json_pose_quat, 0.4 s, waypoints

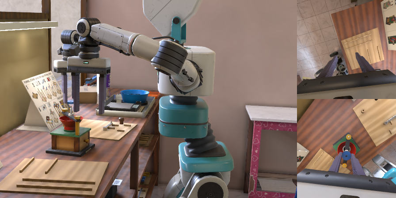R 507 -36 220, 0 -1 -100, -86 -51 0, 36. L 370 370 274, 0 0 -100, 97 -24 0, 75. Base. Camera 170 1712 573, 1 -98 -19, -100 -1 3
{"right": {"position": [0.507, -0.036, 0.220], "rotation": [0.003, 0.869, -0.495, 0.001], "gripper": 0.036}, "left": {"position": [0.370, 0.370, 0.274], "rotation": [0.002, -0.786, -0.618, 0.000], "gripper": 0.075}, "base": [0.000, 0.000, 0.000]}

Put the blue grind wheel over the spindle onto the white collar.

{"right": {"position": [0.507, -0.037, 0.215], "rotation": [0.003, 0.869, -0.494, 0.000], "gripper": 0.025}, "left": {"position": [0.370, 0.370, 0.273]}}
